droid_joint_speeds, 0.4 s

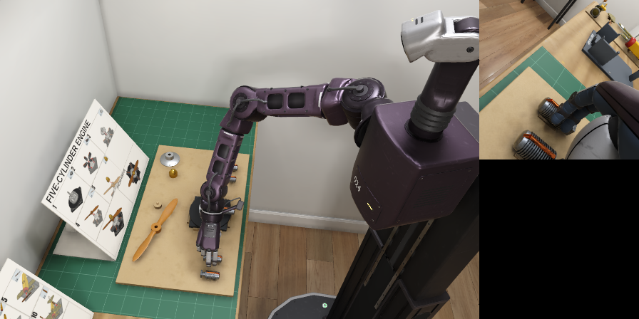R joints 61 45 -122 78 -20 12 75, 405 -178 51, 0 0 -100, 34 94 0, 48, tips 13 9 105, 20 70 106, 5 70 106, -9 34 55, -18 33 50. Torso joints 869. Base. Camera 549 476 1179, -20 -65 -73, -97 24 5

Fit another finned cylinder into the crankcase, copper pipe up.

[-0.18, -0.07, 0.15, -0.21, 0.02, 0.08, -0.10, 0.59, 0.000, 0.008, 0.000, 0.000, -0.012, 0.000, 0.000, -0.015, 0.000, 0.000, 0.000, 0.000, 0.000, 0.000, 0.000, 0.000, 0.000, 0.000, 0.000]
